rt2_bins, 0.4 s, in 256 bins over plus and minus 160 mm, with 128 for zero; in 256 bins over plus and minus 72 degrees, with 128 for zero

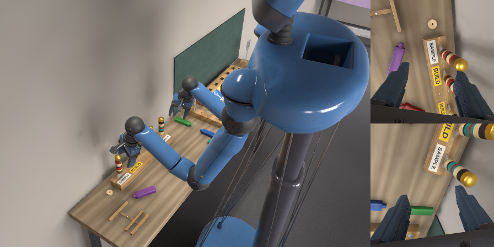R 466 -212 222, 29 -6 -96, 91 34 25, 66. L 540 180 240, 29 -5 -96, 82 -50 28, 66. Base. Camera -54 1046 1296, 27 -72 -64, -93 -38 3

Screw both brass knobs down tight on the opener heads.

1 128 128 128 128 128 128 76 128 128 128 128 128 128 76 128 128 128
